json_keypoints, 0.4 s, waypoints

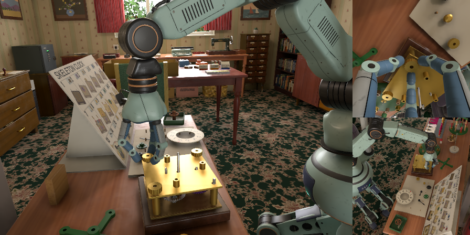R 433 364 95, 0 0 -100, -83 -56 0, 29, tips 0 -23 147, 19 11 146, -20 11 146. Base. Camera 200 816 360, 32 -89 -33, -94 -33 -2
{"arm": {"points": [432.6, 363.4, 215.1, 452.9, 377.6, 95.1, 412.1, 349.9, 95.0], "thumb": [0.0, -22.9, 146.5], "index": [19.4, 11.2, 146.1], "middle": [-19.8, 11.2, 146.5]}, "base": [0.0, 0.0, 0.000]}

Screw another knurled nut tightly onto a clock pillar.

{"arm": {"points": [433.6, 362.6, 215.4, 450.3, 373.7, 95.3, 415.0, 353.2, 95.5], "thumb": [0.0, -17.9, 146.5], "index": [16.4, 9.2, 146.1], "middle": [-15.8, 9.2, 146.5]}}
